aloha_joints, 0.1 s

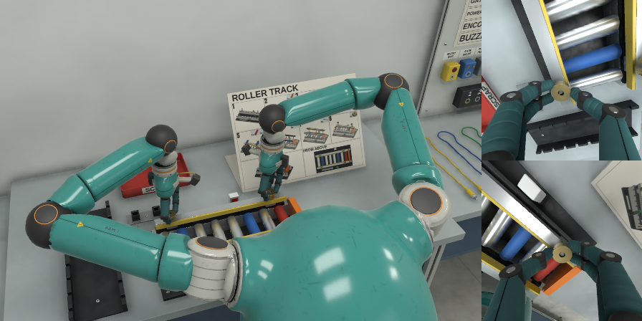R joints 131 48 -86 112 110 -81 133, 398 -12 110, 0 0 -100, 73 -68 0, 21, tips 0 -21 146, 12 17 146, -12 19 147. L joints 89 88 -46 128 -76 98 -136, 393 263 111, 1 1 -100, -94 34 -1, 22, tips 0 21 145, 12 -19 146, -12 -18 146. Torso joints 406. Base. Camera -526 367 1003, 75 -24 -62, -30 -95 0
[1.559, 1.528, -0.805, 2.229, -1.329, 1.704, -2.368, 0.17, 0.000, 0.021, 0.145, 0.012, -0.019, 0.146, -0.012, -0.018, 0.146, 2.280, 0.830, -1.495, 1.956, 1.912, -1.406, 2.321, 0.17, 0.000, -0.021, 0.146, 0.012, 0.017, 0.146, -0.012, 0.019, 0.147, 0.406, 0.000, 0.000, 0.000]

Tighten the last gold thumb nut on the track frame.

[1.561, 1.529, -0.799, 2.227, -1.325, 1.703, -2.787, 0.17, 0.000, 0.022, 0.145, 0.012, -0.020, 0.146, -0.012, -0.019, 0.146, 2.319, 0.835, -1.533, 1.956, 1.935, -1.379, 2.728, 0.17, 0.000, -0.022, 0.146, 0.012, 0.018, 0.146, -0.012, 0.020, 0.147, 0.405, 0.000, 0.000, 0.000]
